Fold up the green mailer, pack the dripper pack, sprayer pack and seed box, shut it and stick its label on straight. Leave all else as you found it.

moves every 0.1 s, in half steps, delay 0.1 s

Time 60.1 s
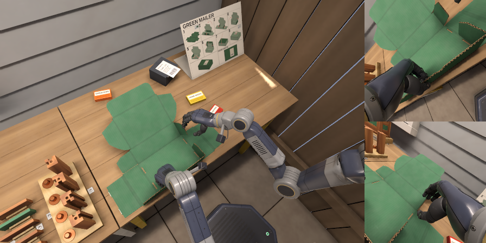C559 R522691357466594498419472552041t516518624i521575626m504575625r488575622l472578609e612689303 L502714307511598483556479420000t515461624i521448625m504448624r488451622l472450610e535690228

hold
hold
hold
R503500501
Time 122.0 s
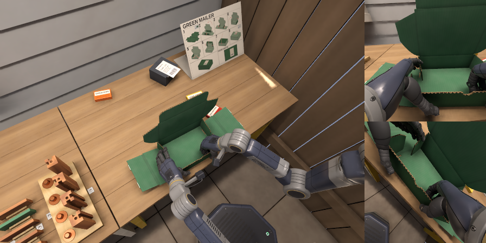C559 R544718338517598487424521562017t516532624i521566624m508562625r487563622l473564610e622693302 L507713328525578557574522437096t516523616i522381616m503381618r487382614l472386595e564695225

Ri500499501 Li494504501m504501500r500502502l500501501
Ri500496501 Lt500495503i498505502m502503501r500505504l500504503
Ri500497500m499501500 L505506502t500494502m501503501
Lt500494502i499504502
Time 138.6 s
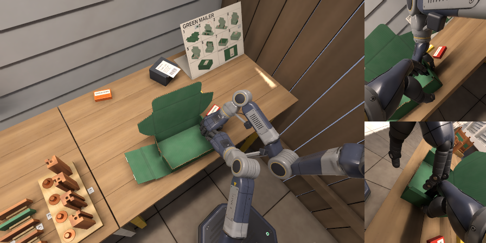C559 R546715362499600500411500455005t514537624i521558623m504558624r487560621l472562609e610686318 L551701342497598521533521408071t515496625i521409626m504410625r488408622l472407608e546692239

hold
L499500498
Lm500499500
L499500498
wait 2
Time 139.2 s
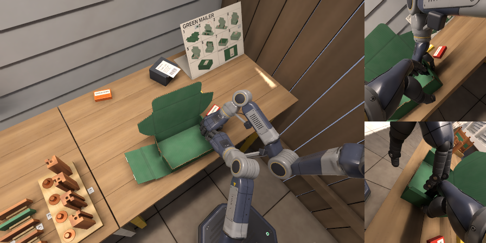C559 R546715362500600500411500455005t514537624i521558623m504558624r487560621l472562609e610686318 L551701342497598521533521408073t515497625i521409626m504409625r488408622l472407608e546692239

hold
L503508501
L504518500500502500500
L504522500
L502518499
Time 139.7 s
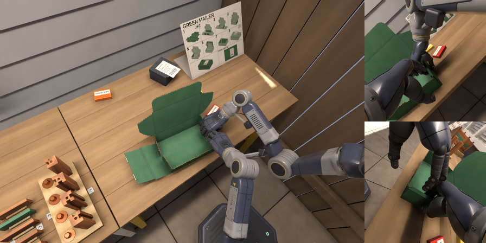C559 R546715362500600500411500455005t514537624i521558623m504558624r487560621l472562609e610686318 L551703342497598521532521408073t515497625i521409626m504409625r488408622l472407608e547693237

L502512499
Rm500496499
hold
L500508500i501501500
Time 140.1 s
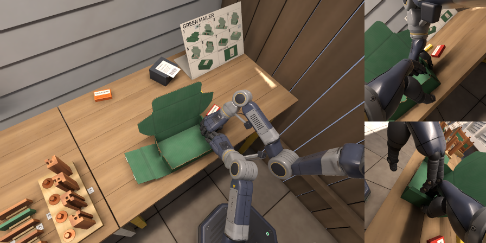C559 R546715362499600500411500455005t514537624i521558623m504558625r487560621l472562609e610686318 L551705342497597522532522408073t515497625i520408625m504409625r488408622l472407608e548693236

Li501502500
hold
Rt499506498m500497499
Rt499505499i500501501l500501501 L501514497496500500500
R502504499499500498500t500504499i500502501m500498500 L501518497
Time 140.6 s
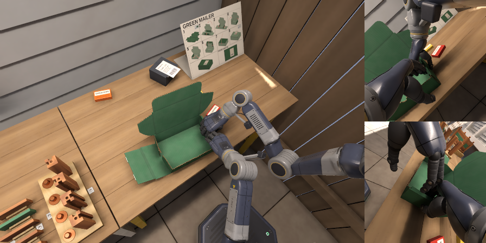C559 R546715362500600500411500455006t514537624i521558624m504558625r487560621l472563609e610686319 L551705342496597523532523408073t515497625i521409625m504409625r488408622l472407608e549693236

R500506500501502497500t500503499 L498522496
R498508501503504496500t500502499i500502500l500499500 L496524497
R496508502m501497498 L495526496i500503501
R495508503500502496500 L494528497i500504501
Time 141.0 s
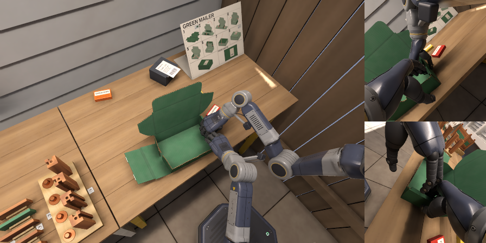C559 R546715362502600502410502456008t514536624i521561624m504558625r487560621l472563610e609686318 L551705342496597525531525408074t515497625i522407625m504409625r488408622l472407608e550694234

R495508503502504495500i500501501m500498499l500499500 L494530497i499505501
R494508506502504495500 L494532497
R494510506503504496500 Li498506501
R494508506503504496500l500499500 Li498507501
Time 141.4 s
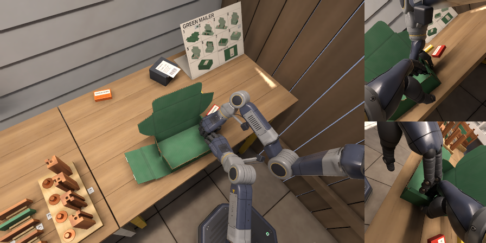C559 R545716363506600503409506459009t514535624i521562625m504558625r487559621l472562609e609685319 L551706341496596526531526409075t515497625i523406625m504409625r488408622l472407608e552694233

R493508504 Li498508501
R493508504501502497500m500499500 Li497509501
Rl500499500
Li497510501
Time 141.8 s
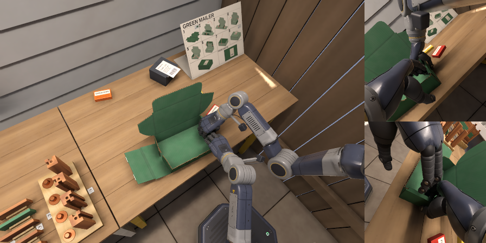C559 R544717363508600504409509460010t515535624i521562625m504557625r487559621l472561609e608685319 L551706342496596527531527409074t515497625i522407625m504409625r488408622l472407608e552694233

Rt499504499
Rl501499500 Li497510501
Li497511501
hold
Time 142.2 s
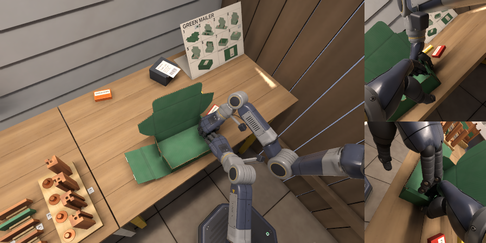C559 R544717363508600504409509460010t514534624i521562625m504557625r487559621l473560609e608685319 L551706342496596527531526409074t515497625i521407625m504409625r488408622l472407608e552694233

L492528498i497512501
Rl500499500
Rt500507499i500499500 L494524497
Rt500507498i500499499 L493510495i497512501
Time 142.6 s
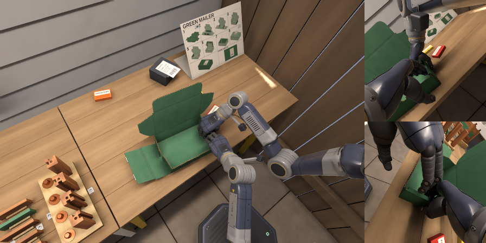C559 R544717363508600504409509460010t514534624i521562625m504557625r487559621l473559610e608685319 L551706342496596526531526408074t515497625i521408625m504409625r488408622l472407608e551694233

L488490495
R498500501498500501500i500499499m500497499l500499500 L484470491i498512501
R502498499497500504500i500499500 L477452483495496498500i501500500
R505496497498500505500 L459454470493494499500i502492500
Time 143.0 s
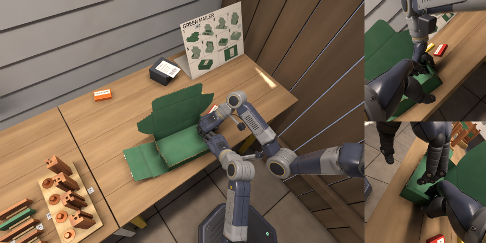C559 R543717364507600503409507460008t515536624i521560624m504558625r487559621l473559610e608685319 L547700340497598521533521408068t515497625i519419626m504409625r488408622l472407608e548693236

R505494497498500505500l500498499 L437468459490490499500i502491499
R502494499497500504500t499505499 L419486451486484496500
R502498499497502504500m501496499 L407498446484482495500e478494494
Rl500501500 L407504446482482496500
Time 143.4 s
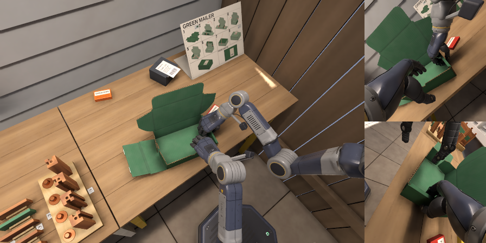C559 R544717364503600501408504460007t515537624i521560624m504558625r487559621l473558609e609685318 L529696330497599512543512410073t515497625i521410625m504409625r488408622l472407608e544692236

Rt499504499i500501500 L427520453486486499500
Rt499502500i500502501m500497499 L465550474493492499500
R501498497 L495572487
L507580492
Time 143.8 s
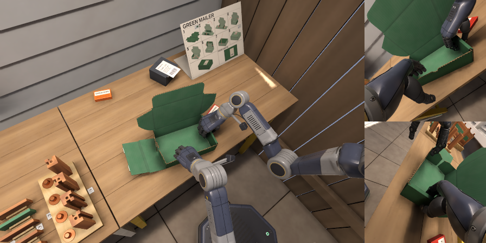C559 R544717363503600501408503461008t514536625i521562625m504558626r487559621l473559609e609685318 L520706323498600505549505413073t515497625i521410625m504409625r488408622l472407608e549694231

R502498499t500503499i500499500m500496499 L509570491
R502498499500498500500 L511546483
L515522478500498500500
R500498496500496500500t500506498m500496498 L516508480500494500500l500502501
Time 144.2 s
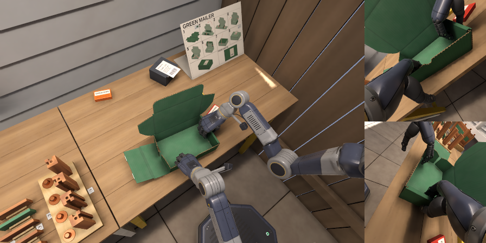C559 R544717363503600501409503460009t514535625i521561625m504557626r487559621l473560609e609685318 L522717320497600505549505413073t515497625i521410625m504409625r488408622l472406607e559695226

R502500495500492500500t500507498i500499499 L515502482500492500500l500502501
R503500494500492500500t500508498i500498499 L516502484500490500500
R503500494500492500500 L517502486500490500500l500502501
R502500492500492500500t501508498 L517502486501490497500l499503501
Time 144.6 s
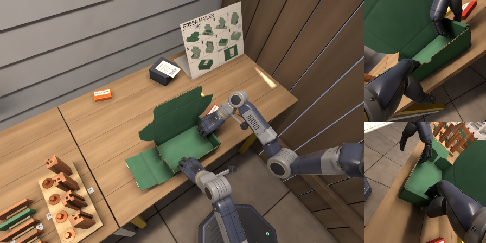C559 R544717362503600502411503454008t514535625i521559624m504557626r487560621l473560609e609685319 L525717317496600504554506416073t515497625i521410625m504409625r488408622l473406608e564695224

R501500493500492500500m500495498 L516502484501490497500
R501500493500492500500 L516502484499490498500
R502500495500494500500 L513494491500490500500l499503501
L499474503
